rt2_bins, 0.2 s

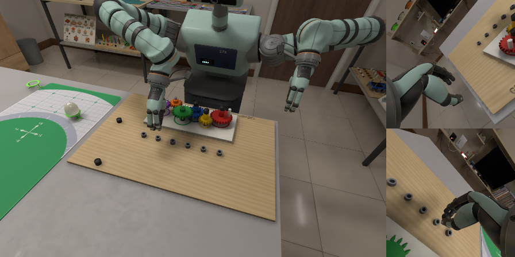R 658 -70 73, 1 0 -100, 100 -1 1, 12, tips 12 27 105, 20 51 106, 6 52 105. L 497 296 126, 1 0 -100, -100 1 -1, 35, tips 13 -15 104, 20 -63 106, 5 -63 106. Base. Camera 1075 151 482, -71 -19 -67, -29 96 3

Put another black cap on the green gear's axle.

0 98 140 143 128 128 128 255 128 128 128 128 128 128 128 128 128 128 128 128 128 128 128 144 128 128 128 128 128 128 128 128 128 128 128 128
